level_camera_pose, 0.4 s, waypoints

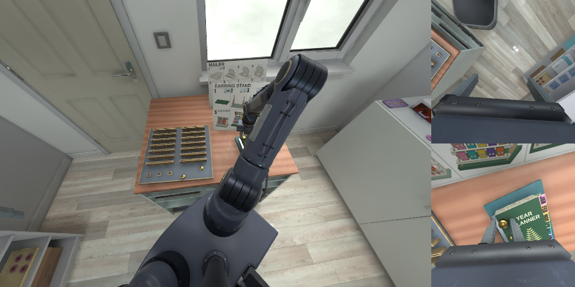R 170 685 509, -1 100 -1, 99 1 -10, 30. L -608 455 18, 0 100 0, -69 0 -72, 110. Base. Head -46 56. Camera 756, 0 83 56, 100 0 0
R543671377499600499599501490030 L348614254500600500431500428110 B500500500 E500500

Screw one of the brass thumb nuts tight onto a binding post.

R543671377499600500599501490000
